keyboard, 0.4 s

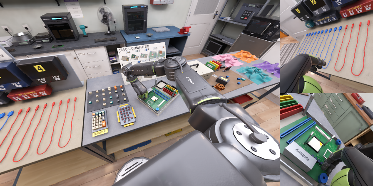R 15 535 447, 0 100 0, 76 0 -65, 28, tips 15 25 124, 24 68 125, 7 68 125, -10 40 66, -21 39 59. L -567 353 -12, 1 100 0, 89 -1 -46, 96, tips 15 12 123, 21 -106 124, 4 -106 125, -13 -107 122, -28 -104 102. Base. Head -28 48. Camera 572, 0 74 67, 100 0 0

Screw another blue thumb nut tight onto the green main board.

R> w1 q20
